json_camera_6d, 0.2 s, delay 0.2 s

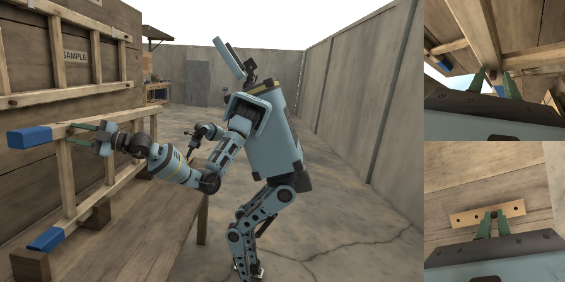R -163 98 1662, -42 85 31, 18 -26 95, 14. L -437 -26 753, -95 -19 -23, -14 96 -24, 38. Base. Camera 620, 6 -96 -27
{"right": {"position": [-0.163, 0.098, 1.662], "rotation": [-0.888, -0.458, 0.042, 0.178, -0.257, 0.950], "gripper": 0.014}, "left": {"position": [-0.437, -0.026, 0.753], "rotation": [-0.264, 0.196, 0.944, -0.139, 0.961, -0.239], "gripper": 0.038}, "base": [0.000, 0.000, 0.000]}

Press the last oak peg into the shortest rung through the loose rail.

{"right": {"position": [-0.166, 0.042, 1.640], "rotation": [-0.863, -0.504, -0.037, 0.131, -0.294, 0.947], "gripper": 0.000}, "left": {"position": [-0.430, -0.026, 0.752], "rotation": [-0.263, 0.196, 0.945, -0.140, 0.961, -0.238], "gripper": 0.038}, "base": [0.000, 0.000, 0.000]}
